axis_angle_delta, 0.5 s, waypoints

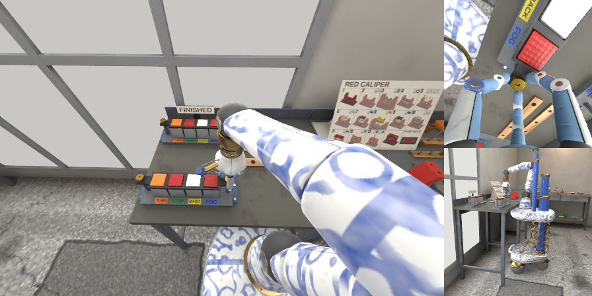R 275 129 974, 0 1 -100, 100 -1 0, 33, tips 0 -25 147, 21 12 146, -21 12 146. Base. Head 0 50. Camera 17 151 1440, 64 0 -77, 0 -100 0

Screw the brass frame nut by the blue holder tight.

position: 0.0 0.0 0.0; rotation: 0.00 0.00 1.00 62.1; gripper: 3.3; thumb: 0.0 0.0 -0.1; index: 0.0 0.0 0.0; middle: 0.0 -0.1 0.0
base: 0.0 0.0 0.0
